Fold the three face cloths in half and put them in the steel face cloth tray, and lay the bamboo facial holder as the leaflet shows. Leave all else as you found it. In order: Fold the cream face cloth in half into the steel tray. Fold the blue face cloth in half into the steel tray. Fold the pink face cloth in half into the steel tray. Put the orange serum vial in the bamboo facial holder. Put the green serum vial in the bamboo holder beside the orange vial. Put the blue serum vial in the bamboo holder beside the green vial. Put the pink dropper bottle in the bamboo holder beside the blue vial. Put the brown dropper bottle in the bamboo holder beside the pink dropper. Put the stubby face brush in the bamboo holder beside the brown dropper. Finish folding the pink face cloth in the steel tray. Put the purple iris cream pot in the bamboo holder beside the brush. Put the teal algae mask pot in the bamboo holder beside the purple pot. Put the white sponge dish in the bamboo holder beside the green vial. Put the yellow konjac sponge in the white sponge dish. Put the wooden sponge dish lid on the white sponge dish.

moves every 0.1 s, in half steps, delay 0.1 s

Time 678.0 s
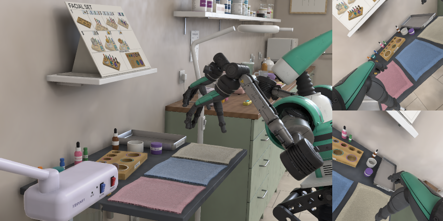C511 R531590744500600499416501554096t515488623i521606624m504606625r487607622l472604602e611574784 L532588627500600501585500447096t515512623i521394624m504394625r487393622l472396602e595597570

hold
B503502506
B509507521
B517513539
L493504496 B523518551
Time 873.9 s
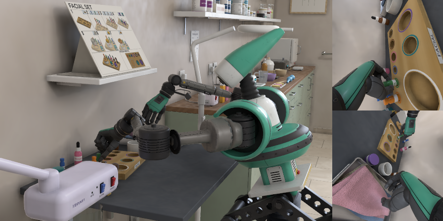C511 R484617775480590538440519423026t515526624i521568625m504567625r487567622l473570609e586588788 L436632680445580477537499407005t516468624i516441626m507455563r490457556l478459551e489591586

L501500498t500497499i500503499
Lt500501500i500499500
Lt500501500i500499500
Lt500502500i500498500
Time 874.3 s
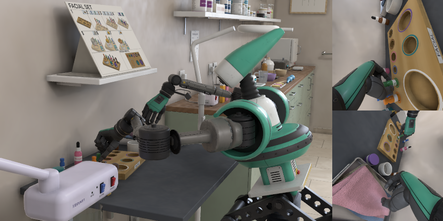C511 R484617775480590538440519423026t515526624i521568625m504567625r487567622l473570609e586588788 L436632680445580477537499407007t516469624i516441626m507455563r490457556l478459551e489591586

Lt500502500i499498500
Lt500506500i499492500m500500502r500501502l500501501
Lt500506500i500491500m500502504r500502504l500501503
Lt500503500m500503505r500501503l501503504
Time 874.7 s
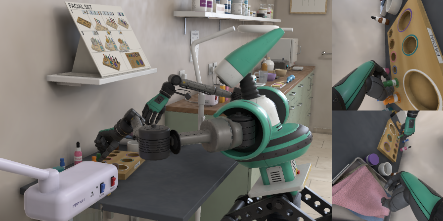C511 R484617775480590538440519423026t515526624i521568625m504567625r487567622l473570609e586588788 L436632680445580477537499407012t516473624i515437626m507455564r490457556l478459551e489591586

Lt499501500m500501506r500501506l501501505
Lm499500506
Lm499499505r500501504l500500502
Lm500500502l500500502
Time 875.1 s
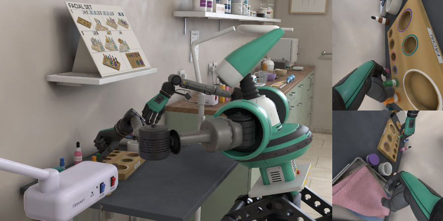C511 R484617775480590538440519423026t515526624i521568625m504567625r487567622l473570609e586588788 L436632680445580477537499407018t515477624i515430626m507457571r490459563l479461557e489591586

Lm500499502r500500502
Ll500500502
L502496501
L506488501
L510478503
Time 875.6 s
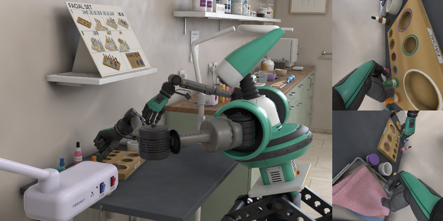C511 R484617775480590538440519423026t515526624i521568625m504567625r487567622l473570609e586588788 L436631680445580477537499407019t515477624i516429626m506456574r490460566l479461559e489590586

L513472502
L513470502500502500500
L509468500500504500500
L504470496500506500500
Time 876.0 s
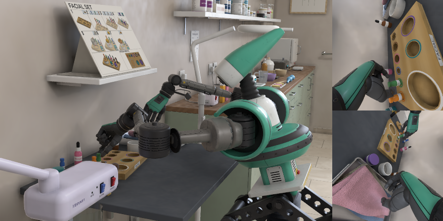C511 R484617775480590538440519423026t515526624i521568625m504567625r487567622l473570609e586588788 L438626681445580478536499407019t515477624i516429626m506456574r490460566l478461559e489589586

L497476492500510500500
L488478487500516500500
L480480483501520498500
L475484478501522498500
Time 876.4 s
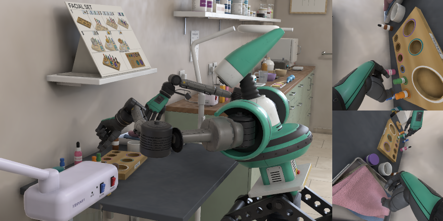C511 R484617775480590538440519423026t515526624i521568625m504567625r487567622l473570609e586588788 L437620679443580483528499404019t515477624i516429626m506456574r490460566l478461559e490587583

L472486477501524498500
L470486476501526498500
L468486475501526498500
L468488475501526498500
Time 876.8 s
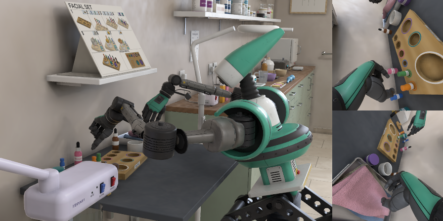C511 R484617775480590538440519423026t515526624i521568625m504567625r487567622l473570609e586588788 L430618674442581494510499401019t515477624i516429626m506456574r490460566l478461559e493587578

L468490475501526498500
L469494477500528500500
L470500480500528500500e499500502
L470506480500528500500
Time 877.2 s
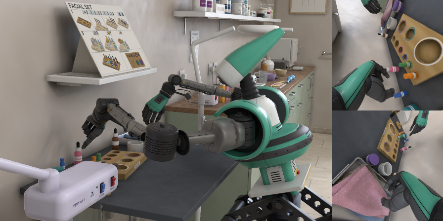C511 R484617775480590538440519423026t515526624i521568625m504567625r487567622l473570609e586588788 L424616670443582505490500400019t515477624i516429626m506456574r490460566l478461559e494588576

L471510483500528500500
L471516486499528497500
L471514486499526497500
L471514486500524500500
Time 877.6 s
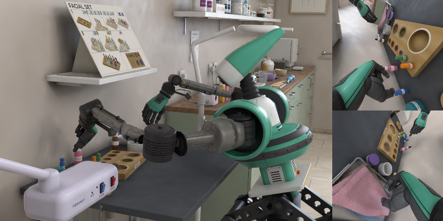C511 R484617775480590538440519423026t515526624i521568625m504567625r487567622l473570609e586588788 L417618667446582517471500404019t515477624i516429626m506456574r490460566l478461559e492589578

L473516486500524500500
L474518489500522500500
L474520494500518500500
L477522497498516499500
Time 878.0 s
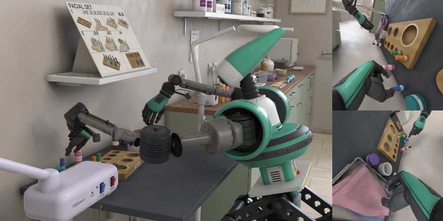C511 R484617775480590538440519423026t515526624i521568625m504567625r487567622l473570609e586588788 L411622664450583526455501411019t515477624i516429626m506456574r490460566l478461559e490592584

L479524501498510499500
L479528505499506502500
L480528508
L482528509500502500500
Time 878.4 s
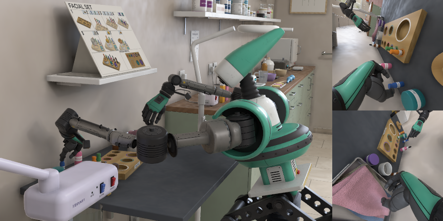C511 R484617775480590538440519423026t515526624i521568625m504567625r487567622l473570609e586588788 L407627665452583529449500414019t515477624i516429626m506456574r490460566l478461559e487594591

L485526508
L487522507
L494512504
hold
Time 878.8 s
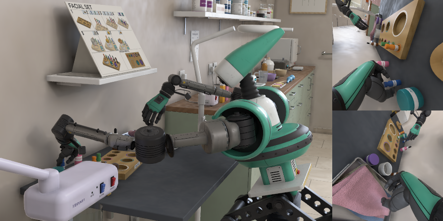C511 R484617775480590538440519423026t515526624i521568625m504567625r487567622l473570609e586588788 L404633667452583529448500414019t515477624i516429626m506456574r490460566l478461559e485595597

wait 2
Li499502499
L498500499t500495500i499506499
L496500500i500505500
Li500504500
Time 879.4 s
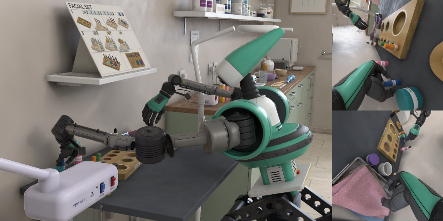C511 R484617775480590538440519423026t515526624i521568625m504567625r487567622l473570609e586588788 L403633667452583529449500414017t515476624i515432625m506456574r490460566l478461559e485596597

Lt500496500i500504500
Lt500496500i500505500
Lt500496500
Lt500496500i501505500
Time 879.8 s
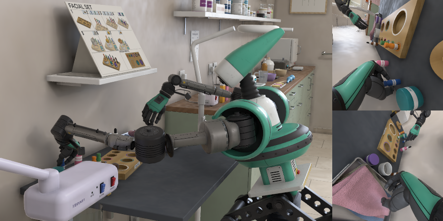C511 R484617775480590538440519423026t515526624i521568625m504567625r487567622l473570609e586588788 L403633667452583529448500414008t515470624i515437625m506456574r490460566l478461559e485596598

Lt500499500i500502500
Lt501495498i501507498m500500499r500500499l500500499
Lt501489497i502511496m500500497r500500497l501500497
Lt501486495i502514495
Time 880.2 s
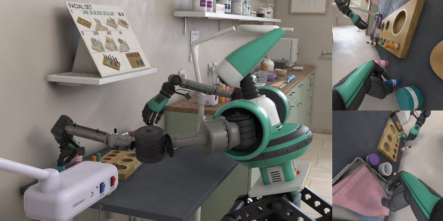C511 R484617775480590538440519423026t515526624i521568625m504567625r487567622l473570609e586588788 L403633667452583529449500414006t515469624i515439626m506456574r490460566l478461559e485595598

Li502512496m500500497r500500497l501499497
Lt501485496i502513496m500500497r500500497
Lm500500497l500500498
Lt502486496m500500497r500500497l500500498
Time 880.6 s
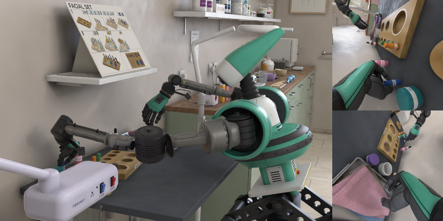C511 R484617775480590538440519423026t515526624i521568625m504567625r487567622l473570609e586588788 L403633667452583529449500414005t515468624i516440625m506456570r490460562l479460555e485596598

hold
L502498501i502514495m500500497r500499497l500499498
L504490502
L506482505m500500497l500499498
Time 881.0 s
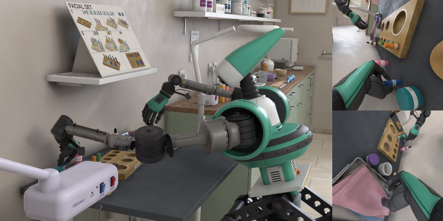C511 R484617775480590538440519423026t515526624i521568625m504567625r487567622l473570609e586588788 L403633667452583529449500414005t515467624i516440626m506456567r491459559l479460553e485595598

L510474507500498500500m500500497r499499499e501484489
L511472510
L512474511500496500500
L512478513500492500500m500499499r500499499l500499499
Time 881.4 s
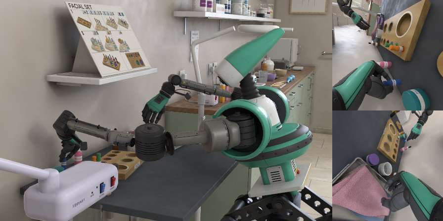C511 R484617775480590538440519423026t515526624i521568625m504567625r487567622l473570609e586588788 L405629668452583528449500414005t515467624i516440625m506456564r490458557l478459551e485593596

L513482513500488500500
L519484516500486500500
L522488518500482500500
L523490521500480500500
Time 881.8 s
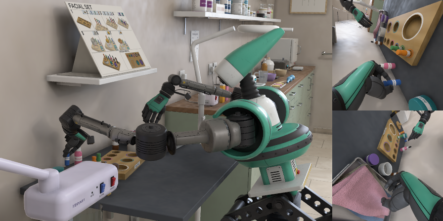C511 R484617775480590538440519423026t515526624i521568625m504567625r487567622l473570609e586588788 L408625671449583524456500410005t515467624i516440625m506455563r490457556l478458551e486592593

L522492522500480500500
L522492522502478501500
L522492522502476501500
L523492521500476500500
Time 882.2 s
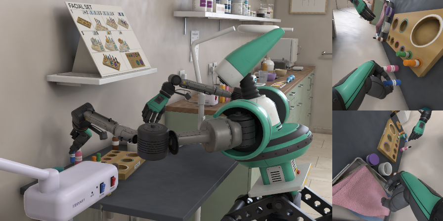C511 R484617775480590538440519423026t515526624i521568625m504567625r487567622l473570609e586588788 L412623676446583516471500404005t515467624i516440625m506455563r490457556l478458550e488591588

L525494522500476500500e501480494
L526494524500476500500
L523494525500476500500
L523494525500476500500
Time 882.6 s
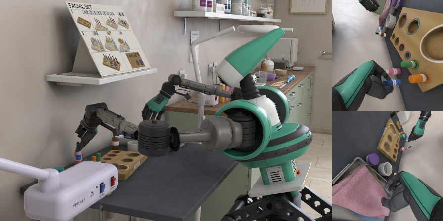C511 R484617775480590538440520423026t515526624i521568625m504567625r487567622l473570609e586588788 L417622680444583507488500401005t515467624i516440625m506455563r490457556l478458550e488587586

L526498524500476500500
L526496524500476500500
L524496523500476500500
L524496523500478500500
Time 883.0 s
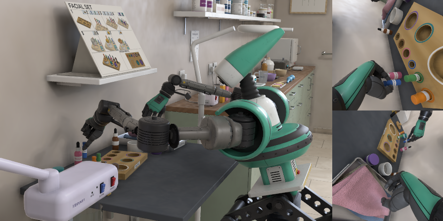C511 R484617775480590538440519423026t515526624i521568625m504567625r487567622l473570609e586588788 L422622684444583498503500400005t515467624i516440625m506455563r490457556l478458550e488585588

L525498522500478500500
L527500518500478500500
L529500513500480500500
L531502509500482500500e497490510
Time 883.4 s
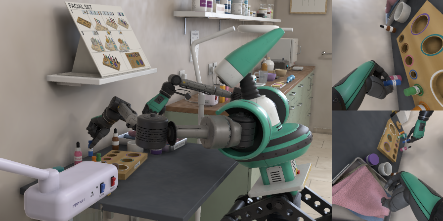C511 R484617775480590538440520423026t515526624i521568625m504567625r487567622l473570609e586588788 L427621689445583489520500402005t515467624i516440625m506455563r490457556l478458550e486584592

L532504507500486500500
L529508504500488500500
L527510500500490500500
L524514497500492500500
